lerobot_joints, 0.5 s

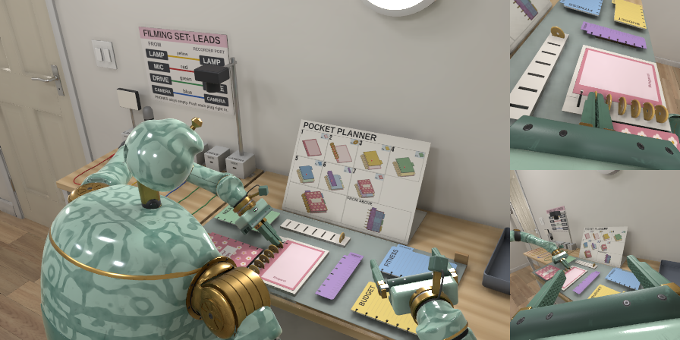R joints 5 43 54 120 -88 92 -71, 412 -394 1083, 67 74 -7, 74 -66 12, 110. L joints 102 45 -112 103 -69 29 -52, 535 80 838, 16 -73 -67, -98 -21 0, 2. Torso joints 227. Base. Camera -329 -786 1739, 60 64 -48, 71 -71 -7
{"right_j1.pos": 4.7, "right_j2.pos": 42.7, "right_j3.pos": 54.3, "right_j4.pos": 119.9, "right_j5.pos": -88.3, "right_j6.pos": 91.6, "right_j7.pos": -70.7, "right_grip.pos": 100, "left_j1.pos": 101.9, "left_j2.pos": 45.1, "left_j3.pos": -112.0, "left_j4.pos": 102.6, "left_j5.pos": -69.3, "left_j6.pos": 29.4, "left_j7.pos": -52.1, "left_grip.pos": 2, "t1.pos": 226.9, "forward.pos": 0.0, "left.pos": 0.0, "turn_left.pos": 0.0}

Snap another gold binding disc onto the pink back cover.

{"right_j1.pos": 4.8, "right_j2.pos": 42.7, "right_j3.pos": 54.3, "right_j4.pos": 119.9, "right_j5.pos": -88.3, "right_j6.pos": 91.6, "right_j7.pos": -70.7, "right_grip.pos": 100, "left_j1.pos": 102.5, "left_j2.pos": 44.9, "left_j3.pos": -112.5, "left_j4.pos": 102.9, "left_j5.pos": -69.9, "left_j6.pos": 29.4, "left_j7.pos": -51.3, "left_grip.pos": 0, "t1.pos": 227.0, "forward.pos": 0.0, "left.pos": 0.0, "turn_left.pos": 0.0}
